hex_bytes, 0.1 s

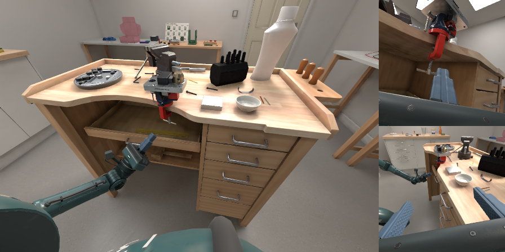R 389 133 212, -85 27 46, 40 -24 88, 110. L -145 373 391, 64 -53 56, 66 -2 -76, 0. Base. Head 12 39. Camera 537, 0 63 78, 100 0 0

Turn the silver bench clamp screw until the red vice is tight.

8008008008008008000007797CE7ED865842843FFF800800800800800
